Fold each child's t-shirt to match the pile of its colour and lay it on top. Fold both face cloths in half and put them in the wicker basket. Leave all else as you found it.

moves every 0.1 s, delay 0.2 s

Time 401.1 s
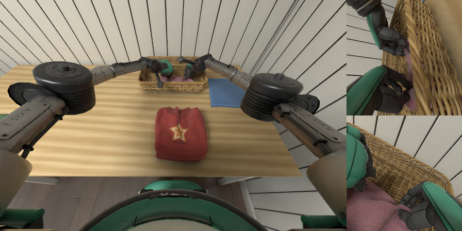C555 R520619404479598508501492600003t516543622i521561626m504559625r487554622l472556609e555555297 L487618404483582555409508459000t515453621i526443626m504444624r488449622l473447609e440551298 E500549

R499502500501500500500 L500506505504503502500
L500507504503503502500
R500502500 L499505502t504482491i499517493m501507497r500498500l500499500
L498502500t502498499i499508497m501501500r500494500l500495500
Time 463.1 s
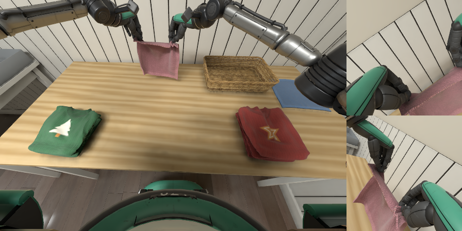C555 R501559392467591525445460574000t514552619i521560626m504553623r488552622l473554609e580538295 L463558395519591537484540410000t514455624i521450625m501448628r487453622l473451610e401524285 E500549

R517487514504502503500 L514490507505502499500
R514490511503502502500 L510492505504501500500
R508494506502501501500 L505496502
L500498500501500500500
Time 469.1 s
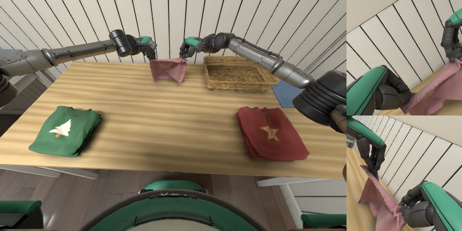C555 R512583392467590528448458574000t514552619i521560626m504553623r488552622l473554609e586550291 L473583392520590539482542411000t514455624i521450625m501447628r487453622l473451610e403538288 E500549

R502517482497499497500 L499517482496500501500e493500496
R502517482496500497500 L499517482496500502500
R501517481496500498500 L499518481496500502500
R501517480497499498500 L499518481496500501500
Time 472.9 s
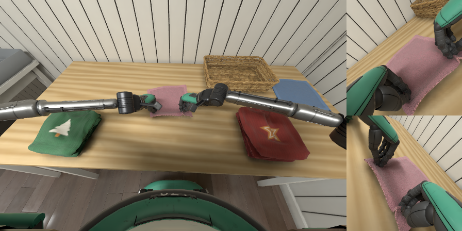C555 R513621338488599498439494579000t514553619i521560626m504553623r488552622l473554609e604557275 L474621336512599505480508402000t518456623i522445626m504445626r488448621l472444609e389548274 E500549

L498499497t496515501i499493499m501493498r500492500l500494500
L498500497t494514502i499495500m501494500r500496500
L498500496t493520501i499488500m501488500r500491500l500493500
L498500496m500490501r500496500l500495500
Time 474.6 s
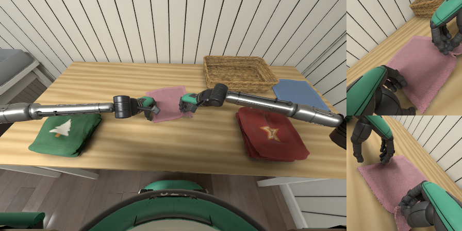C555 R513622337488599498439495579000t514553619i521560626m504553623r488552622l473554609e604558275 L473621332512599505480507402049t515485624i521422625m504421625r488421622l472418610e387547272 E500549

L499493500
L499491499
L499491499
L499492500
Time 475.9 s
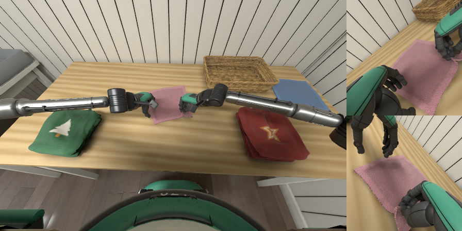C555 R513622337488599498439495579000t514553619i521560626m504553623r488552622l473554609e604558275 L472614332511599505480507402050t515485624i521421625m504420625r488420622l472418609e386544271 E500549

R501500499t504510495i499482494m500498500r500501500l500502500 Li500499500l500499500
R501499499t502494502i500492497m500503501r500505500l500506500 L499498501t500501500r500499500
R501499498t501484505i500498499m500505502r500507500l500506500 Lt500501500i500499500m500499500r500499500
Rt501478505i500502499m500509502r500508499l500507500 L499498501t500501500
Rt501480505i499499499m500505502r500504500l500503500 L499498501t500501500i500499500r500499500l500499500
R501499498t500487502i500506500m500507501r500507500l500507500 L499498501t500501500
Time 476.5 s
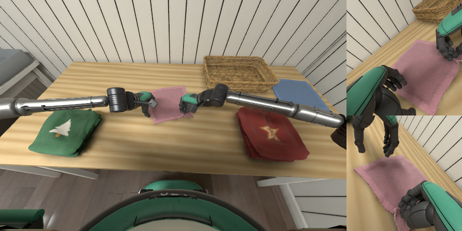C555 R514622337488599498439495579004t515540623i521559625m504558625r488558622l473560609e604557275 L471613332512599505480507402052t515486624i521420625m504420625r488419621l472417609e386544271 E500549

Rt500497500i500502500m500503500r500503500l500503500 L499498501t500501500i500499500m500499500r500499500
R501499498t500496500i500506500m500507500r500507500l500507500 L499498501t500501500
R501499498t500501500i500502500m500502500r500502500l500502500 L499498501t500501500i500499500m500499500r500499500l500499500
R501498498t500495500i500506500m500506500r500506500l500507500 L499498501t500501500
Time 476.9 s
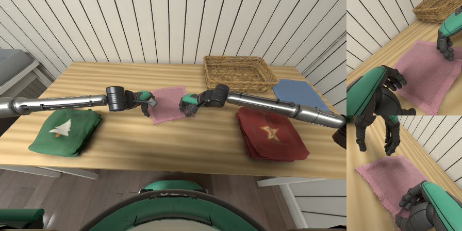C555 R514621336488599498439495579020t515529624i521563625m504564625r488564622l473566609e605557274 L471612333511599505480507402053t515487624i521419625m504419625r488418621l472416609e385544271 E500549

Rt500498500i500502500m500502500r500502500l500502500 L499498502t500501500i500499500m500499500r500499500
R501498499t500493500i500506500m500506500r500506500l500506500 L500497502t500501500
Rt500499500i500501500m500501500r500501500l500501500 L500497501t500501500i500499500m500499500r500499500l501499500
R501498499t500494500i500506500m500506500r500506500l500506500 L499498501t500501500
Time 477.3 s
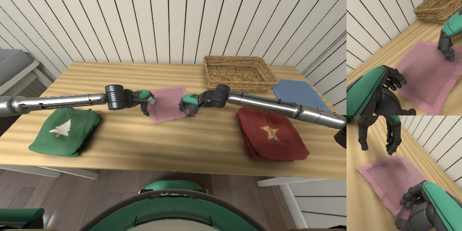C555 R514621336488599498439495579029t515525625i521568625m504569625r488570622l472571609e605557274 L471611334512599505481507402055t515488624i521418625m504418625r488418621l472415609e385543271 E500549

R501498499t500499500i500502500m500501500r500501500l500502500 L499498502
R501497500500501500500t500494500i500507500m500506500r500506500l500506500 L500497502
R502495501500502500500t500498500i500501500m500501500r500501500l500501500 L500497502i500499500m500499500r500499500
R502493501500503500500t500494500i500505500m500506500r500506500l500506500 L499497503499499499500
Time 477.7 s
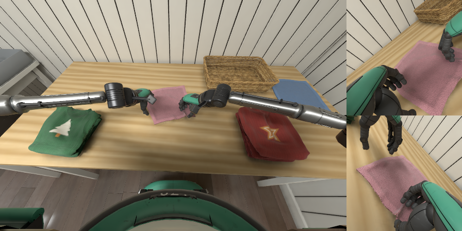C555 R515620335488599498439495579038t515521625i521574625m504573625r488574622l472576609e606557273 L470611335511599505480507402056t515489624i521418625m504418625r487417621l473414609e385543271 E500549

R501492500500503500500t500498500i500501500m500501500r500501500l500501500 L499497504
R500490500500503500500t500494500i500506500m500506500r500505500l500505500 L499497505500499500500
R501489501500503500500t500498500i500501500m500501500r500501500l500501500 L500496505500499500500t500501500
R501490502500503500500t500495500i500505500m500505500r500506500l500505500 L500496505
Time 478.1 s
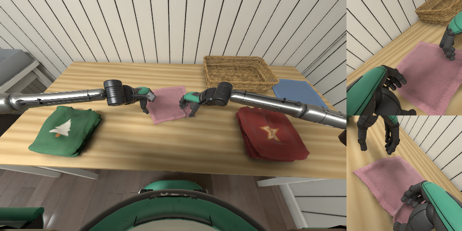C555 R515617336488599498443495582047t515516625i521578626m504578626r487578622l472580609e607556273 L470610336512599504482507402057t515489624i521417625m504417625r487416621l473414609e385542271 E500549

R501491502500503500500r500504500 L500496505500499499500
R502492502500504500500 L499496505
R503492503499505500500 L499496505500499500500
R503492505499506501500t500499500i500501500m500501500r500501500l500501500 L500497506
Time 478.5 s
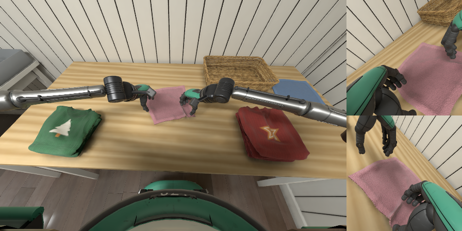C555 R516613337488599499447494585056t515512625i521582626m504582625r487583622l472585609e607555273 L470608338513599504483507402058t515490624i521417625m504417625r487416621l473414609e386542271 E500549

R503492507500506501500 L500497506499499500500r500499500l500499500
R504493507500506500500 L500496506
R504493508500506500500t500499500i500501500m500501500 L500496506500499499500
R504493508500506501500 L499496506e501495502
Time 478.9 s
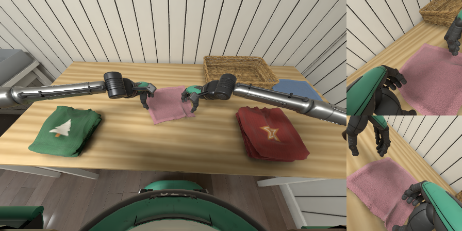C555 R517609339487599500455495589057t514511625i521583626m504583625r487584622l472586609e607554273 L470607341513599503484505401058t515490624i521417625m504417625r487416621l473413609e387541273 E500549

R505493508499506501500 L499497505500499500500t500501500i500499500m500499500
R505494508499507500500 L500497505
R504494508500507500500t501499500r500501500l501501500 L500497504500499499500
R503495508500506501500 L500497504500499499500
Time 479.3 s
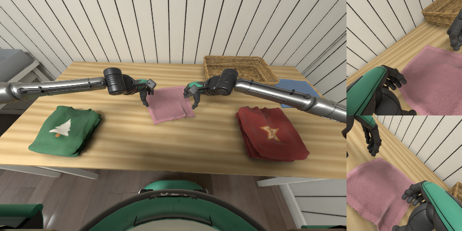C555 R519606343486599500464495593059t514510625i521584626m504584625r487584622l472586609e607554274 L470605343513599504485506401059t515490624i521416625m504416625r487415621l473413609e387540274 E500549

R503495507500506501500 L499497504
R503496506500506500500e499496503 L500498503499499500500
R502497504500506500500 L500498502
R501498502
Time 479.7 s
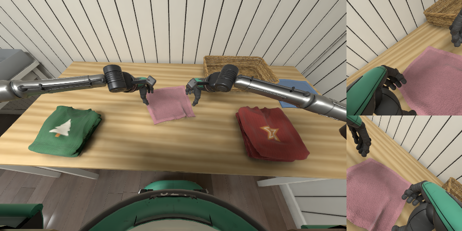C555 R521604346485599502473495596059t515510625i521584626m504584625r487585622l473587609e606553275 L470604345514599503487505401059t515490624i521416625m504416625r487415621l473413609e388540274 E500549

hold
L500500500
hold
R500500501
R498502504500499500500 L500502502500498500500
R496505507500497500500 L501505504500496500500
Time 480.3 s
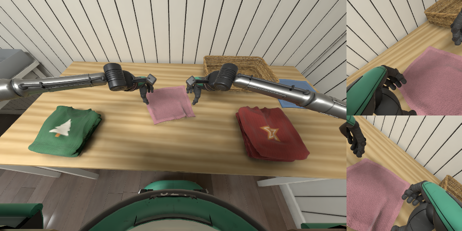C555 R521604347485599502476495597059t515510625i521584626m504584625r487585622l473587609e606553275 L470604346514599503487505401060t515490624i521416625m504416625r487415621l473413609e388539275 E500549

R494508511499496499500 L502508506500496500500
R492509514499496499500 L502509507500496500500
R491510516500496500500 L502510508500496501500
R491511517500497500500 L502511508500496501500
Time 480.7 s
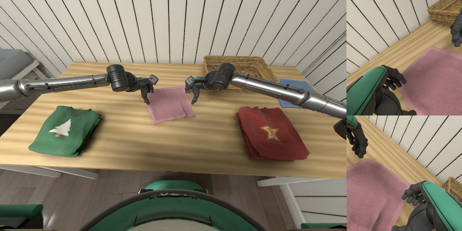C555 R519606351486599500472496596060t515510625i521584626m504584625r487585622l473587609e602554278 L470607348514599504492505400060t515490624i521416625m504416625r487415621l473413609e390541277 E500549

R491512517500497500500 L502511508500495500500
R491512516500497499500 L502511507500495500500
R492512514501496499500 L502511507500496501500
R493510512501496500500 L501511506500496501500
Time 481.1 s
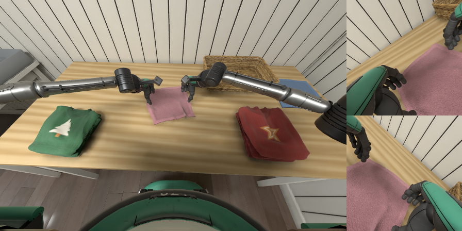C555 R515612358486599499467497594060t515509625i521584626m504584625r487585622l473587609e595556283 L471611351513599504499504400060t515490624i521416625m504416625r487415621l473413609e394544280 E500549

R495510509500497500500 L502511504499496500500
R497509506500497500500 L501509503500496500500
R498508503 L501507501
R500507500 L500508500500499500500e503500502
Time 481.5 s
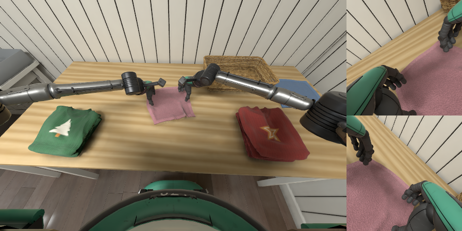C555 R512616363487599498462497592060t515509625i521584626m504584625r487585622l473587609e591558285 L472616353512599504505503400060t515490624i521416625m504416625r487415621l473413609e397547282 E500549

R500507499 L500508500
R500508500 L500507500
R500508500 L500507499
R500507499 L500506500
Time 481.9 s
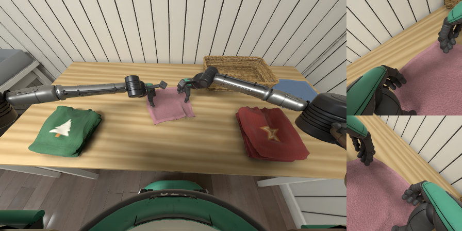C555 R512620363487599498461496592060t515509625i521584626m504584625r487585622l473587609e590560285 L472620354512599504506503400060t515490624i521416625m504416625r487415621l473413609e398547283 E500549

R500506499 L500506500
R500505500 L500506499
R500504500 L500505499
R500504500m500501500 L500503500
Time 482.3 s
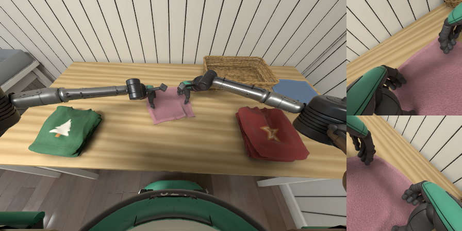C555 R512623363487599498461496592060t515509625i521584626m504584625r487585622l473587609e590561285 L472623354512599504507503400060t515490624i521416625m504416625r487415621l473413609e399549283 E500549

hold
Rt499501500 L499501500
hold
Rm501501500 Lt500501500
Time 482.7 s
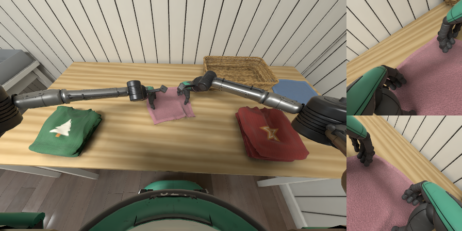C555 R512623364487599498461496592060t515509625i521584626m504584625r487585622l473587609e589561285 L472624354512599504506504400059t515490624i521416625m504416625r487415621l473413609e399549283 E500549

Lt500501500
L500502501
Rt500503500i500499500m500499500r500498500l500498500 L500503501t499500500i500501500r500502500l500502500
Rt500506500i500497500r500494500l500493500 Lt500495500i500503500m500501500r500506500l500506500
Rt501514499i500493500m500496500 Lt500488499i500506500m500503500
Rt501525497i500488499m500493499r500495500 Lt501479498i500510500m501505500
Rt502531493i499483497m500489498r500495500l500497500 Lt502470494i500515498m501509499r500503500l500503500
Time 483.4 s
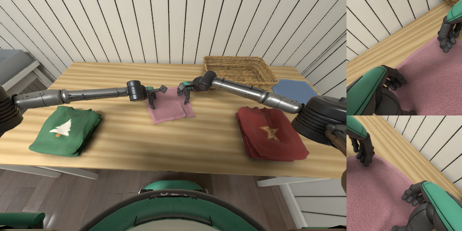C555 R512623364487599498461496592054t516513624i521580626m504583625r487580622l473581609e589561286 L472624354512599504506503400055t515488624i521419625m504417625r487420621l473419609e399549283 E500549

Rt501521495m500489499r500492500l500493500 Li500514498m500510499r500506500l500505500
Rt500508498i500493499r500492500l500492500 Lt501488497m500508499r500507500l500506500
Rt499495502i500501501m500498501r500496500l500496500 L500501499t499502501i500501500m500504500r500504500l500503500
R501502498500500500500t498486504i501506502m500502501r500500499l500501500 Lt498514504i500494501m500500501r500501500
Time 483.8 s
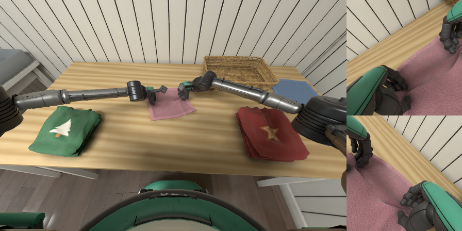C555 R512624364487599499461496592013t517540619i520564623m504571624r488573622l473574609e589561285 L472625354512599504506504400014t517460619i521435623m504427624r488426621l473424609e399550283 E500549

Rt498481504i500509502m500504501r500503500l500504500 Lt498519505i500491502m500498502r500498500l500498500
Rt499486503i500506501m500501501r500501500l500502500 Lt499514503i500495501m500500501r500501500l500501500
Rt499490502i500504501 L500501500500500500500t500510502i500498501r500501500l500501500
Rt500497501i500498500r500498500l500498500 Lt500504501i500502500m500502500r500502500l500502500
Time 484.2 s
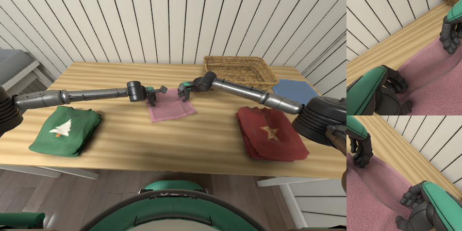C555 R512624364487599499461495592033t515525623i521572625m504573624r488574621l473576609e590561285 L472624354512599505506504400032t515475624i521428625m504427625r488426621l473424609e399550283 E500549

Rt500502500i500498500m500501500r500494500l500494500 Lt500498500i500501500m499500500r500505500l500505500
Rt500509499i500495499m500499500 Lt500490498i500504499m500502499
Rt501518496i500491498m500496499 Lt501481495i500508498m500504499
Rt502527491i500487496m500493498r500498500l500498500 Lt503473491i500513497m500507498
Rt503526489i500486496m500491498r500497500l500497500 Lt503474489i499514496m500508498r500502500l500502500
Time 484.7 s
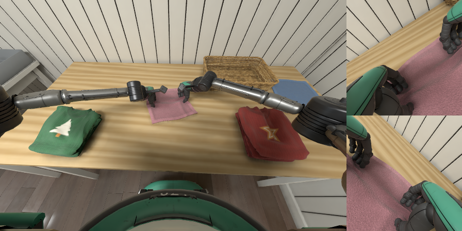C555 R512623363487599499461496592028t515528624i521569625m504572625r488569622l473570609e589561285 L472624354512599505506504400027t515471623i521431625m504428624r488431621l472430609e399550283 E500549

Rt502518492i500489497m500492498r500496500l500496500 L500501500501499500500t502482493i499511497m500508499r500503500l500503500
R501502499500500500500t501511495m500495499 Lt501486494r500503500l500504500
Rt501511496i499488497m500495499r500496500l500497500 L500500500500500500500t502485494i500512497m500506499r500503500l500504500
Rr500496500l500497500 L500501500i500513496m500507498r500504500l500504500
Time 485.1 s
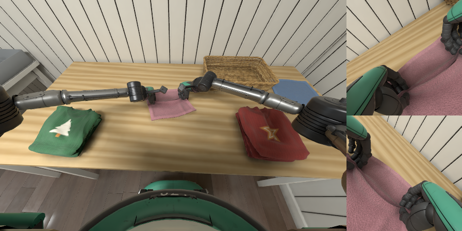C555 R512624363487599499460495592002t517547618i521562624m504564623r488565621l472567609e590561285 L472625354512599506507505400004t517455619i520437623m504434624r488434621l472432609e399550283 E500549

Rt502513495i499486496m500494499r500496500l500497500 L500501500t502484493i500514496m501508498
Rm500493499r500497500l500497500 Lt502484492i500515496r500503500l500502500
R501502499500501500500t502515493i499484495m500492498r500497500l500497500 Lt502483491i499516495m501508497l500502500
Rt502516492i499484494r500497500 L500501500500500500500t502481490i499516494m500509497r500502500l500502500
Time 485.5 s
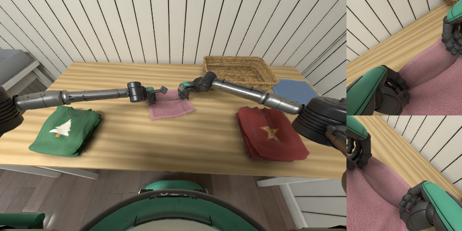C555 R512624363487599500460495592000t516547619i521562625m504563624r488562622l472563609e590561285 L472625354512599506507505400003t517454620i521437624m504436624r488438621l472436609e399550283 E500549

Rt502518491i500483493m500492497r500497500l500498500 Lt502480490i499517494r500502500
Ri500482493m500492497r500497500l500498500 Lm500509497
Rt503519490m500491497 Ll500501500
Rr500497500 Lt502480489m500510497r500502500
Ri499481493m501491497l500499500 Lt502479489i499518494l500501500
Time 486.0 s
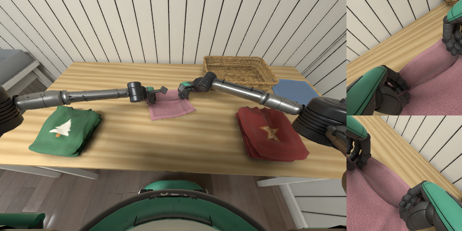C555 R512623363486599500461494592000t517548620i521562625m503561625r488558622l472559609e590562285 L472624354512599506507505400003t517455620i521437625m504437625r488441621l472439609e399550283 E500549

R501503500500500500500
Rt503520490 Ll500501500
Ri499481492m500491496r500498499l500499500 Li499519493m501510496r500501500l500501500
Rt502521489 Lt502478488
Ri499480492m500490496r500498499l500499500
Rr500498500
hold
Rl500499500
L500501499
R502500499t502521488 L500498500500500500500
R502496499500501500500 L500494500501500500500
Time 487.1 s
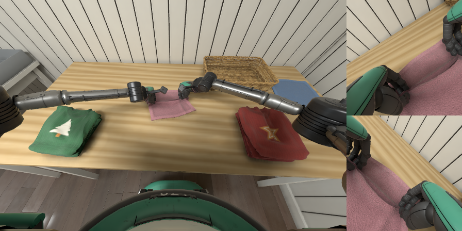C555 R512623364486599501461494592000t517548620i522561626m503560625r487556622l472557609e590562285 L472624354512599506507505400002t517455621i521438625m504437625r488442622l472441609e399550283 E500549

R501492500 L500490501
R500488500t502518490i498481493m501492497r500499500e504493501 L500486501501501499500l500501500
R501485501501501501500r500499500l501499500e505491501 L500485501501501499500r500501500
R501484501r500499500 L500484501
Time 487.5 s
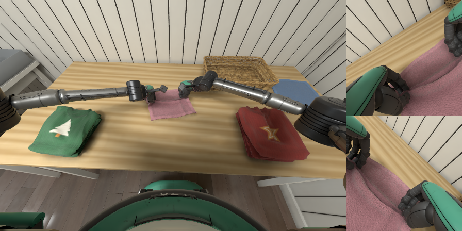C555 R512620363486599501461494592000t515554617i522556624m504554622r488555622l472556609e591560284 L472620354512599507506507400002t517455621i520438625m504437625r488443621l472441609e397548282 E500549

R501483501t500489507i500497501m500500503r500495500l500494500 L500482502501501500500
R501483500501500501500i500496501r500497500l500497500 L500483501e497490500
R500483500i500494500m500498502 L501483501m500510496
R501483501501501500500t501500500i499491497m500498499 L501482502501501500500
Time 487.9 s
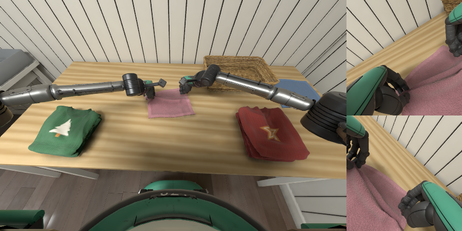C555 R512613364485599503462492592000t515549622i522557627m504553625r487551622l472552610e593557284 L472613355512599508505508400002t517455621i520438625m504437625r488443621l472442609e396545281 E500549

R501486502501501500500t501501500i499494498 L500485502502501500500m501510496
R500493501t501502499i499495498 L500493501t502477488
Lm501510496
hold
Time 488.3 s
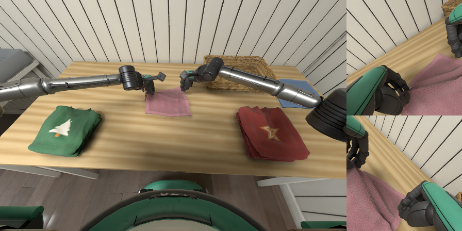C555 R513607364485599504463491593000t514545624i521554626m504552625r488551622l473553609e594555284 L472607355512599510504510401002t517455621i520438625m504437625r488444621l472442609e395543281 E500549

hold
Rt501501500i500497499m501500500r500501500l500501500 Lm501511496
R499500499500501500500t501498500i500499499r500502500l500502500
R499501499499501499500t500491501i500507501m500506501r500508500l500505500 L500500500500501500500
R499502500499501499500t500493501i500504500m500503501r500503500l500505500 L500501500i500520493r500501500
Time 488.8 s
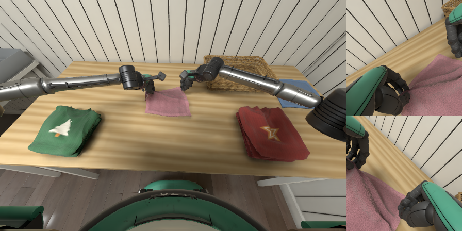C555 R513608364485599504464491593000t514544624i521554626m504552625r488552622l473553609e594555284 L472608355512599510504510401002t517455621i520438625m504438626r488444621l472442609e395543281 E500549

R499502500t500493501i500504500m500506501r500506500l500506500 L499501500500501499500
R498503499499502500500m500502500r500502500l500503500 L500501500l501501500
R498503499t501495500i500504500m500505500r500506500l500506500 L500501500500501500500t502476487i498520492m500511495
R498503500500502499500r500503500l500504500 L500502500500501500500
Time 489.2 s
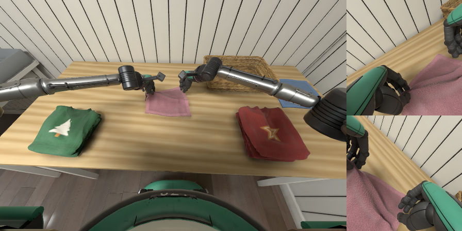C555 R512609364485599503466492594008t514536625i521558626m504558626r488558622l472560609e593556285 L472608356513599510503509400002t518455621i522438626m504438626r488444621l472442609e395543281 E500549

R498503500t500496500i500504500m500505500r500505500l500505500 Lm500511495
R498503499499501499500t500498500m500502500r500502500l500502500 L499502501500501500500
R499503499t500496500i500504500m500504500r500505500l500504500
R499503500499501500500t500498500m500502500r500502500l500502500 L500502500500501499500
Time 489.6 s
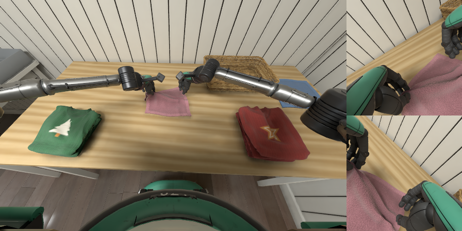C555 R511610364487599502467493594017t515531625i521563626m504563626r487563622l472565609e592556286 L472609356513599510501509400002t517455621i521438626m503438626r488444621l473443609e395543281 E500549

R499503500t500495500i500504500m500505500r500504500l500505500 L500502500r500501500
R499503500500501499500t500498500i500502500m500502500r500501500l500501500
R499503499500501499500t500495500i500504500m500504500r500505500l500505500 L500501501500501500500
R499504499t500499500i500502500m500501500r500502500l500500499 L500502501
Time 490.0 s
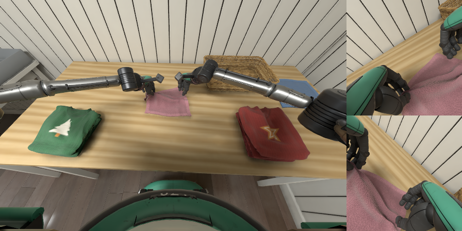C555 R511611364487599502469494595025t515527625i521567626m504567626r487567622l472569609e591557286 L472610356514599509500509400002t518455621i521438626m503438626r488445622l473443609e395544281 E500549

R499504500499501500500t500495500i500504500m500505500r500505500l500505500 L500502500
R499504500t500499500i500501500m500502500r500501500l501500500 L500501500500501500500
R499504500500501500500t500495500i500504500m500505500r500504500l500506500 L500501500
R499505499500501500500t500499500i500501500m500501500r500501500l500500499 L500502500499501499500
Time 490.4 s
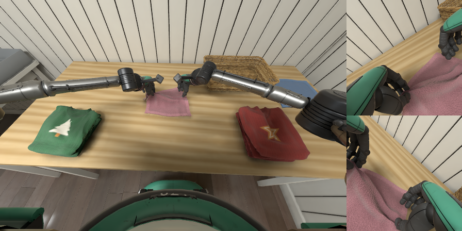C555 R510613364488599501470495595032t515524625i521570626m504571626r487571622l472572609e590558286 L472611356515599509499509400002t518455621i521438626m503438626r488445621l473443609e395544281 E500549

R499505499t500495500i500505500m500504500r500505500l500505500
R499505500500501499500t501500500i500501500m500501500r500501500l500500501 L500501500
R500505500t500495500i500505500m500504500r500505500l500506500 L500501500500501500500
R500505500t501500500i500500499m500501500r500500499l500502500 L500501500
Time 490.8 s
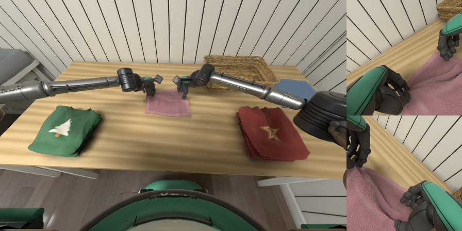C555 R510616364488599501471496596039t515520625i521574626m504574626r487575622l472576609e589559286 L472611356515598508498508400002t518455621i521438626m503438625r488445621l473443609e395544280 E500549

R500505500499501500500t500494500i500504500m500504500r500504500l500505500 L499501500500501500500
R499505500t500490500i500509500m500509500r500509500l501506500
R499506500t500486500i500513500m500513500r500513500l500511499 L500500500
R500506499
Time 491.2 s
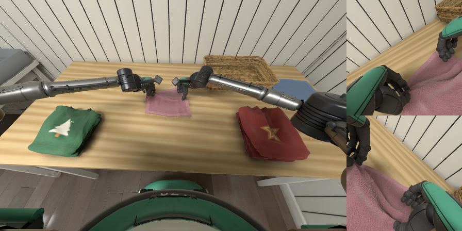C555 R510618364489599500472497596049t515515625i521579626m504579626r487579622l472582610e588560286 L471612356516598508497508400002t518455621i521438626m503438625r488445621l473443609e395544280 E500549

R501506499
R500506500l500501500 L500500500
R500506500
R500506500
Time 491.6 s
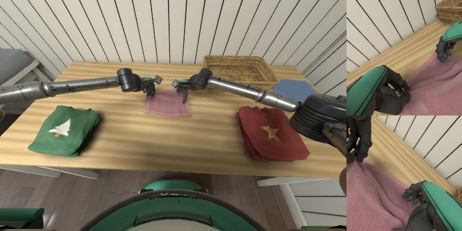C555 R510621364489599500472497596069t515505625i521588625m504589626r487589621l472590608e587561286 L472612356516598508497508400002t518455621i521438626m503438625r488445621l473443609e395544280 E500549

R500506500l500501500
R500505499
R500503499
Rt500501500
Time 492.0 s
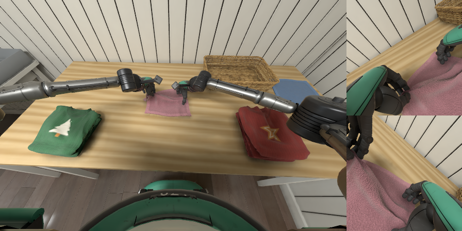C555 R510623364489599500472496596070t515504624i521588625m504589626r487589621l472591609e587562286 L472612357516598508497508400002t518455621i521438626m503438625r488445621l473443609e395544280 E500549

Rm500500499
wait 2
Rm500499500
R500503500499500499500t500502500i500499500r500499500l500498500
Rt501505500i500498500r500494500l500494501
Rt501512500i500494500m500497500
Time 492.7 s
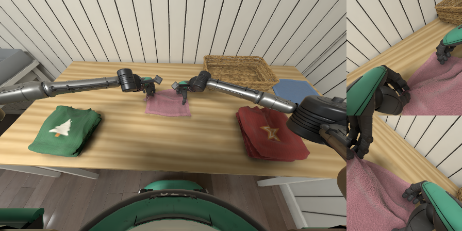C555 R510623364489599500472497596069t515505624i521588625m504589625r487589621l472590609e586562286 L472612357516598508497508400002t518455621i521438626m503438625r488445621l473443609e395545281 E500549

Rt501523499i499489500m500494500
Rt502530496i499485499m500490500r500497500l500497500
Rt501526495i500485498m500489499r500494500l500494500
Rt500512497m500489500r500490500l500491500
